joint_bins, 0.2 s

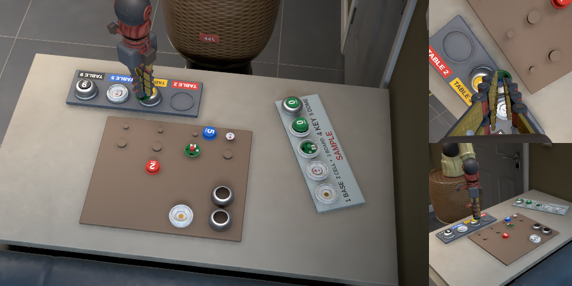R joints 15 11 40 98 1 31 -77, 512 -120 102, 0 1 -100, 88 -48 -1, 9. Torso joints 252. Base. Camera 1612 243 1426, -59 -9 -80, -18 98 2

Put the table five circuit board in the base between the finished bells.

145 127 129 130 128 127 111 1 128 128 128 128
